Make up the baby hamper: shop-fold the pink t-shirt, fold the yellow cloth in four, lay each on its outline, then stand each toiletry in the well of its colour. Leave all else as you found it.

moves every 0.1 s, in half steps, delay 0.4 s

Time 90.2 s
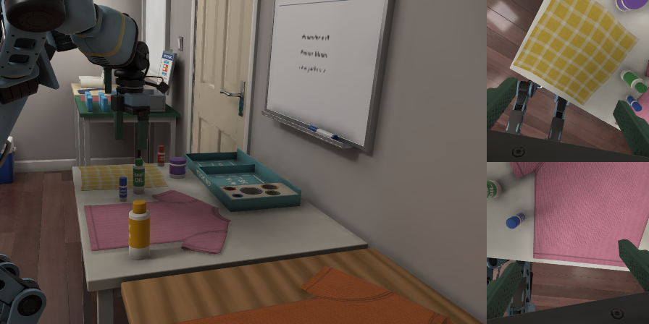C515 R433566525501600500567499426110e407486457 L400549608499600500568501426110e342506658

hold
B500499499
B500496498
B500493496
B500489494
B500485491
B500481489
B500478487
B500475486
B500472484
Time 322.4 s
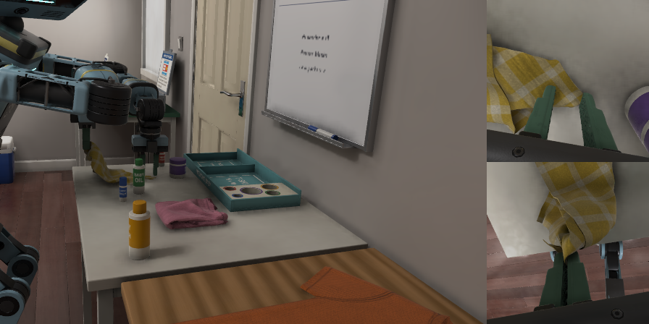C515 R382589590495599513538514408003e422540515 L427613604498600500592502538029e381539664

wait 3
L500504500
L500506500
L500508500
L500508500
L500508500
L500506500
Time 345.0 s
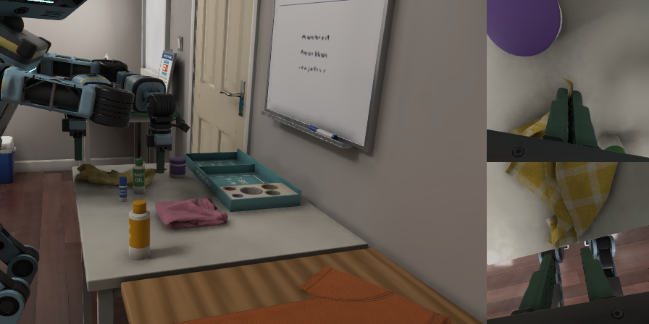C515 R376596591500600500534500406030e420544527 L438608597500600499538499407003e385537652

R514496516500524500500
R519498519500524500500
R522498522500524500500
R523498524500522500500
R526498525500522500500
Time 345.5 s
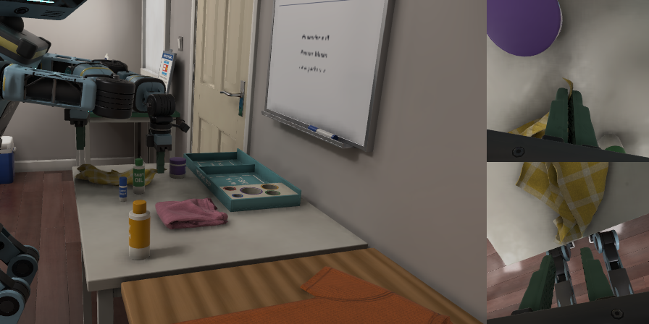C515 R377589593500600500521500402030e420539530 L438608597500600499538499407003e385537652

R526498525500524500500
R522498522500524500500
R519500519500522500500
R513500514500522500500
R508500510499522498500
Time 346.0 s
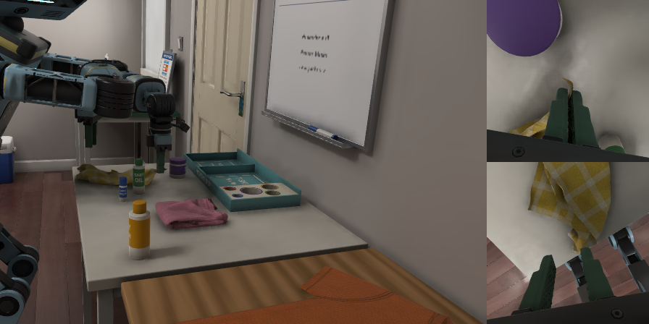C515 R383589599500600500502500400030e420539531 L438608597500600499538499407003e385537652

R503500503499514498500
hold
hold
hold
R503504501500506500500
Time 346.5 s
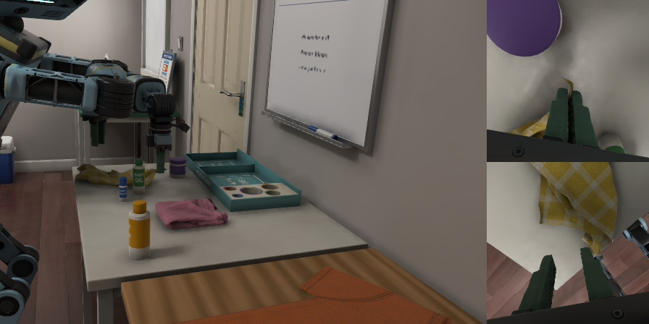C515 R387588603500600499480499402030e419539534 L438608597500600499538499407003e385537652

R506510504500514500500
R511518507501518502500
R515522507501516502500
R518528509498516501500
R520532510498516501500
R521534512500516500500e497510503
